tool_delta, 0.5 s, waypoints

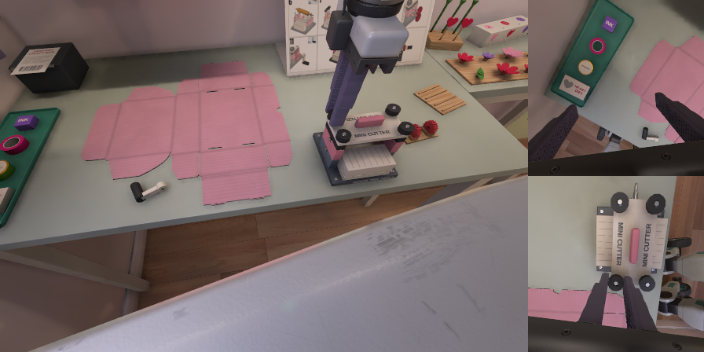R 132 282 322, 0 100 0, 6 0 -100, 24. L -443 172 282, 0 100 0, 65 0 76, 128. Base. Head -19 57. Camera 390, 0 84 54, 100 0 0

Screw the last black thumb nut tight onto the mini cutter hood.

R500500498500500500515 L500500500 B500500500
